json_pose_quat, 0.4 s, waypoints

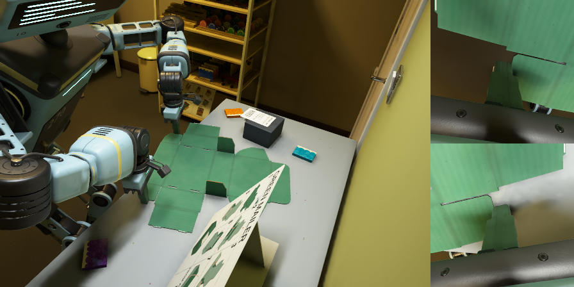R 422 -194 13, 9 -3 -100, -3 -100 2, 0. L 433 157 7, 8 1 -100, -3 -100 -2, 0. Base. Camera 660 -774 705, -6 79 -62, 99 14 7
{"right": {"position": [0.422, -0.194, 0.013], "rotation": [0.013, 0.999, -0.014, 0.047], "gripper": 0.000}, "left": {"position": [0.433, 0.157, 0.007], "rotation": [0.007, -0.999, 0.014, -0.040], "gripper": 0.000}, "base": [0.000, 0.000, 0.000]}

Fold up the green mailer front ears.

{"right": {"position": [0.422, -0.189, 0.015], "rotation": [0.002, 0.999, -0.013, 0.046]}, "left": {"position": [0.432, 0.152, 0.012], "rotation": [0.002, -0.999, 0.016, -0.040]}}
